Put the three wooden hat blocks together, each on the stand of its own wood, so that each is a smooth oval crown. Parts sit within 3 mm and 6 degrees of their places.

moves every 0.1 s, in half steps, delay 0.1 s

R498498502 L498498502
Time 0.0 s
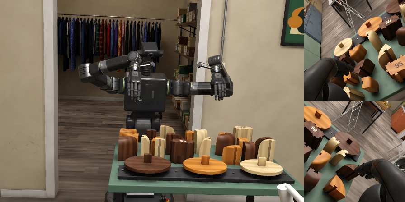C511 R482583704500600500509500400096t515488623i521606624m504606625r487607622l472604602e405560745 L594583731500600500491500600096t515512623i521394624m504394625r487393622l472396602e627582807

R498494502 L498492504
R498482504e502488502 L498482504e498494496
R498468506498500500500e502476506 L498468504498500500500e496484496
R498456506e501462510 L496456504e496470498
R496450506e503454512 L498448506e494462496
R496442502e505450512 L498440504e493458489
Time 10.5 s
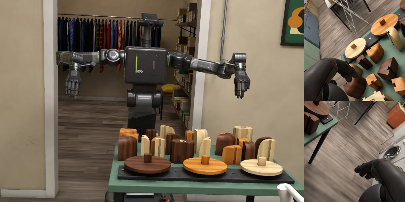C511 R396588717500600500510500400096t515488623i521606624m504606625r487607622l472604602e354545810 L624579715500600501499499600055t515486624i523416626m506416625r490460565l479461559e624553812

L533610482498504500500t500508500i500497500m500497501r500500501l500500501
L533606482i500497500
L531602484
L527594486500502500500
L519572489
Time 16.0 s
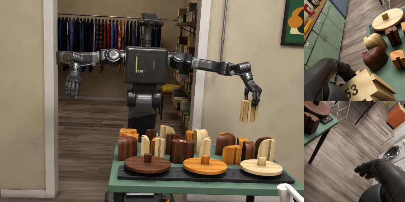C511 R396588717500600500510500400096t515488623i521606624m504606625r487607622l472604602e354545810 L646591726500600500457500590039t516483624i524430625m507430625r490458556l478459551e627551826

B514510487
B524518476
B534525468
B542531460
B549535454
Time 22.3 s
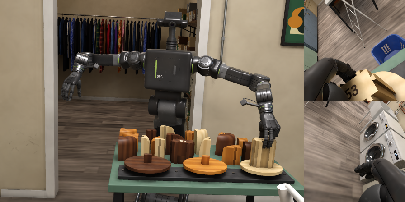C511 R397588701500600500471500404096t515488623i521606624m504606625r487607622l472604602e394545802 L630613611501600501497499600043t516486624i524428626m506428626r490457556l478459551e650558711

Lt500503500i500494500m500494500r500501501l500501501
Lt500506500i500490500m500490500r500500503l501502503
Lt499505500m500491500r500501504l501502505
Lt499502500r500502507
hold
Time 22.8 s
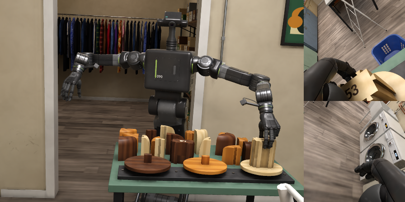C511 R397588701500600500471500404096t515488623i521606624m504606625r487607622l472604602e394545802 L630613611501600501497499600058t516491624i524418626m506418626r490458559l479461553e650558711

L498486502t500499500r500501504l500499503
L496464502t500499500r500500502l500500503
L485436507r500500502l500500503
L467416514500502500500
L442422524500504500500t500505500i499494500m500495500
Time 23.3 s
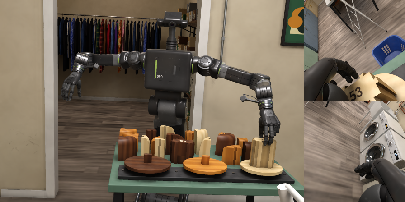C511 R397588701500600500471500404096t515488623i521606624m504606625r487607622l472604602e394545802 L630609612501600501497499600059t515491624i524417626m506417626r490460565l479461558e650556711

L417446534500504500500
L401478541500504500500t500504500
L393496545500506500500
L393510545
L393518545502506502500
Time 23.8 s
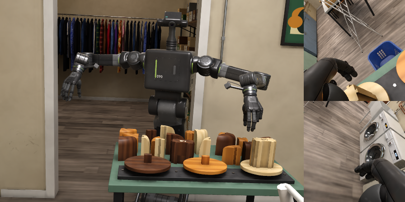C511 R397588701500600500471500404096t515488623i521606624m504606625r487607622l472604602e394545802 L609596620501600500500500600068t515495624i523411626m506412626r490460566l478461559e651555711

L395522543502506502500e480524477
L397526543500506500500
L397526543500506500500
L399530543
L399532541500504502500
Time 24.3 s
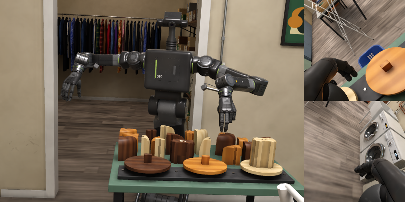C511 R397588701500600500471500404096t515488623i521606624m504606625r487607622l472604602e394545802 L582601631501600500505500600068t515495624i523411626m506412626r490460566l478461559e645562705

L399534541500506500500
L399536541500506500500
L401536541500506500500
L405538541
L411536538500504500500
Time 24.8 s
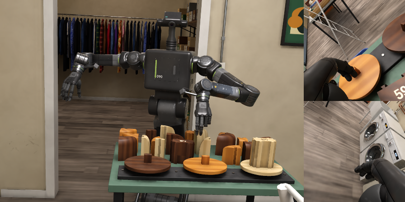C511 R397588701500600500471500404096t515488623i521606624m504606625r487607622l472604602e394545802 L557610641501600500509500600068t515495624i523411626m506412626r490460566l478461559e631575697

L432534529e451532485
L461532517500502502500
L488524505
hold
hold
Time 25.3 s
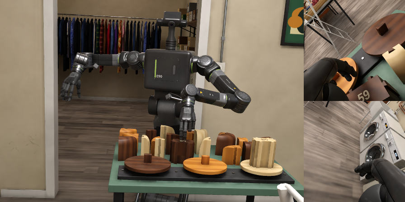C511 R396589701500600500471500404096t515488623i521606624m504606625r487607622l472604602e394545802 L542619647500600500511500599069t515495624i523411626m506412626r490460566l478461559e621583694

hold
hold
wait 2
L504500500
hold
L504500500
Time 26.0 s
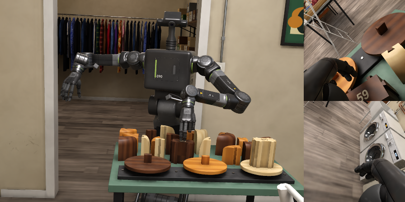C511 R397588701500600500471500404096t515488623i521606624m504606625r487607622l472604602e394545802 L542619647500600500511500599069t515495624i523411626m506412626r490460566l478461559e621583694

hold
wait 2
L504516500
L504534500t500497500m500503500
L504548502t500495500i500502500m500505500
L502548500500502500500t500495500
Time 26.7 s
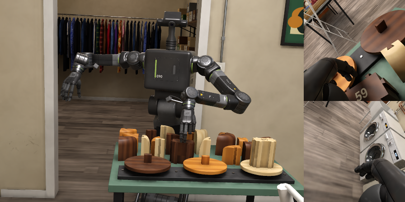C511 R397588701500600500471500404096t515488623i521606624m504606625r487607622l472604602e394545802 L543622647500600500511500599068t515495624i523411626m506412626r490460566l478461559e621584695

L502538500t500495500m500505500
L502524500t500496500i500503500m500505500
L500512500t500496500m500505500
Lt500496500m500506500
Lt500496500i500503500m500506500
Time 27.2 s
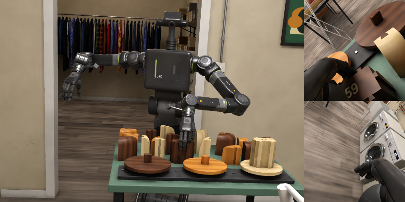C511 R397588701500600500471500404096t515488623i521606624m504606625r487607622l472604602e394545802 L543631647500600500512500599055t515488624i523415626m506420626r490460566l478461559e621587697

Lt500501500m500506500
Li500503500m500501500
Li500503499m500500499
Li500504500
Li500505500
Li501505500
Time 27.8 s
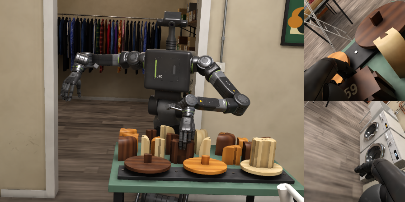C511 R397588701500600500471500404096t515488623i521606624m504606625r487607622l472604602e394545802 L543631647500600500512500599052t515488624i523420625m506423625r490460566l478461559e621587697

Li500505500
Li500506500
Lt500491499i500504499m500504499
L502498502t502474495i499512497m500512496r500500498l500500498
Lt503459488i498519495m500519494r500500497l501500497
Lt504457486i498522494m499520493
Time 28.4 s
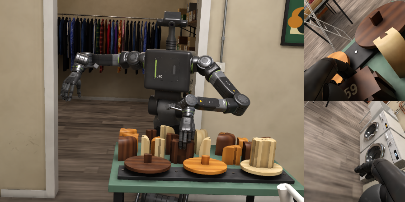C511 R397588701500600500471500404096t515488623i521606624m504606625r487607622l472604602e394545802 L543631647500600500512500599045t515485624i524425625m506425625r490460565l478461558e621587697

Lt504456486i498524494m499522493r500500497l501499498
Lr500500497l501499498
Lt504457485l500500498
L502494500r500500497l500500498
L502476500
